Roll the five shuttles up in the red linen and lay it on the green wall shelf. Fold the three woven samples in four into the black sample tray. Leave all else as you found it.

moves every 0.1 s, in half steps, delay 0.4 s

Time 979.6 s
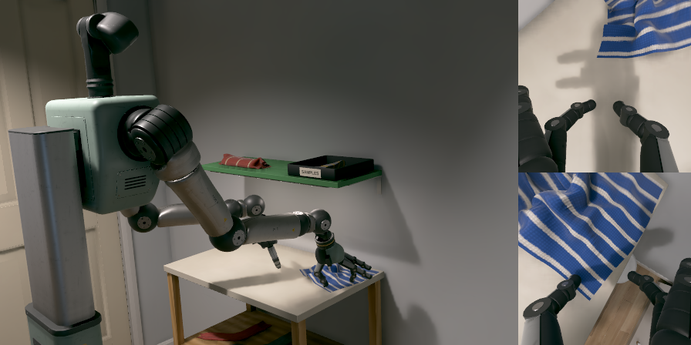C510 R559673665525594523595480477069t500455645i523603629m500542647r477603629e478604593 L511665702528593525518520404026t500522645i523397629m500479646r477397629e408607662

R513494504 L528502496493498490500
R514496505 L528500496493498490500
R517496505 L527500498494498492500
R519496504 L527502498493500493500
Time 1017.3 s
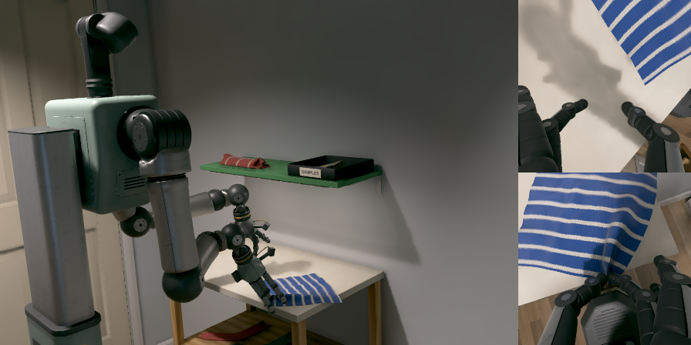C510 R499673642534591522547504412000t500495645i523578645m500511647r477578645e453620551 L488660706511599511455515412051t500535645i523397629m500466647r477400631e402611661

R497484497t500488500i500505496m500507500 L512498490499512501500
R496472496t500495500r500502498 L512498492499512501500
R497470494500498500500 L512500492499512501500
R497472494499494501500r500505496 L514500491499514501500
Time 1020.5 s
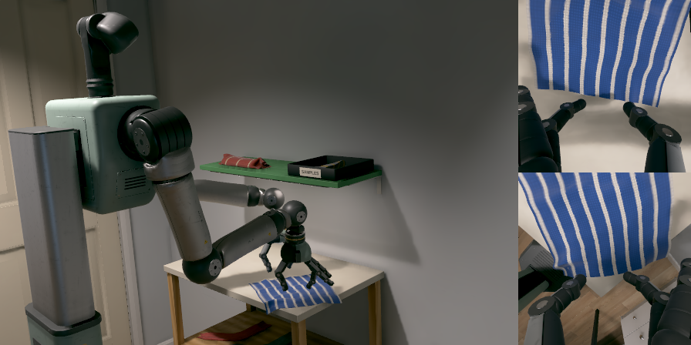C510 R525665638498600508599501510055t500463645i523603629m500536646r477601631e464617572 L513667693502600491405499468055t500537645i523397629m500465647r477400631e433582671

R500508500
R497502500
hold
hold
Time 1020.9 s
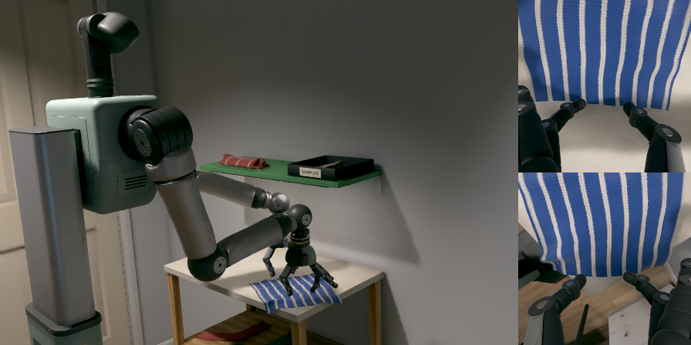C510 R527669638497600505598502520055t500463645i523603629m500536646r477601631e465616573 L515671692500600491404498474055t500537645i523397629m500465647r477400631e439573670

hold
hold
R499496499 Le497506500
Re504508504 L494494497e492520503
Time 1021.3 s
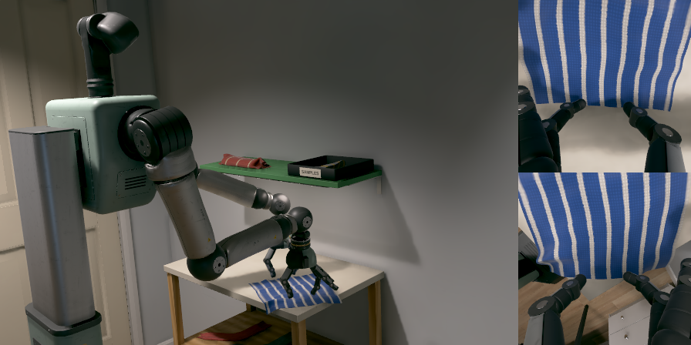C510 R527670638497600505598502519055t500463645i523603629m500536646r477601631e465616573 L516671692501600491403498474055t500537645i523397629m500465647r477400631e439573670

Re506518503 Le489536506
Re509526503 Le488544508
Re511530502 Le487546505
R499498499e510528504 L496496499e493542502
Re509524503 Le496532502
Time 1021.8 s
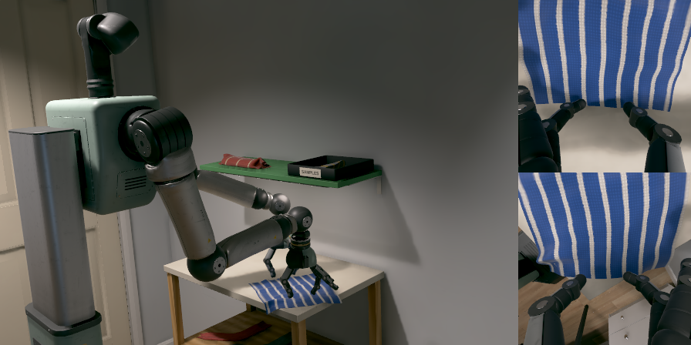C510 R527670638497600505598502519055t500463645i523603629m500536646r477601631e465618573 L516671692501600491403498474055t500537645i523397629m500465647r477400631e437578671

L496498499e500518503
Le503504503
hold
hold
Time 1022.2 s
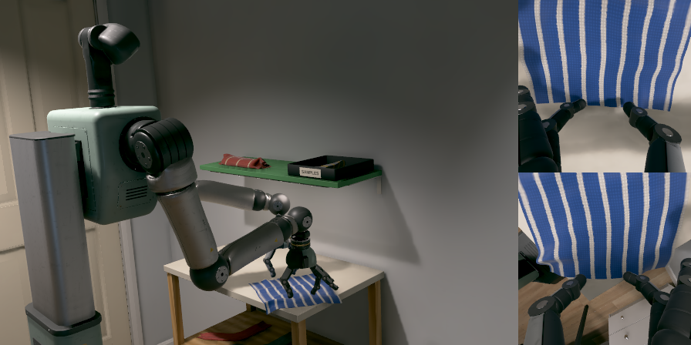C510 R527670638497600505598501519055t500463645i523603629m500536646r477601631e467625572 L515671692501600491403498474055t500537645i523397629m500465647r477400631e435589671

hold
R497500500 L496496499500502500500
hold
R497500497 L496498499
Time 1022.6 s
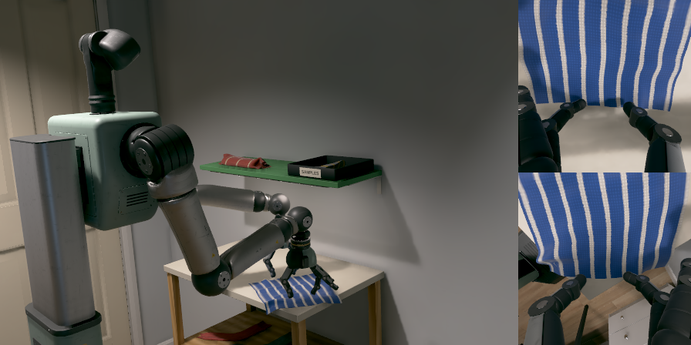C510 R528670638497600505598502519055t500463645i523603629m500536646r477601631e467626572 L515671692501600491403498474055t500537645i523397629m500465647r477400631e434590671

R498502496 L496500496
R498506493500502500500 L496502496503500500500
R500510492 L494504497
R500512492499502499500 L494506497503500500500
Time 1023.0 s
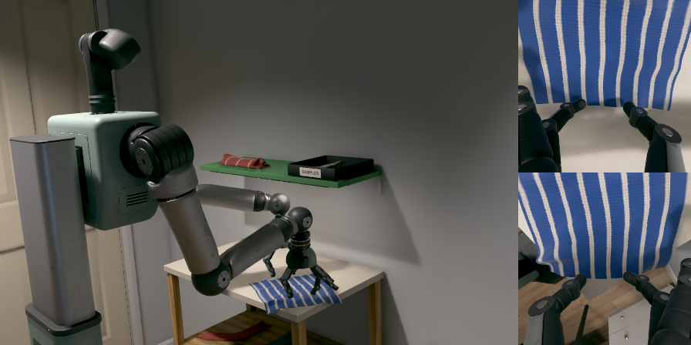C510 R527670638497600505598502519055t500463645i523603629m500536646r477601631e467626572 L515671692500600491403498475055t500537645i523397629m500465647r477400631e435590671

R500512494499504499500 L494506497504500501500
R500512497 L494506497
R499512499 L496504499
R497510500 L496504499
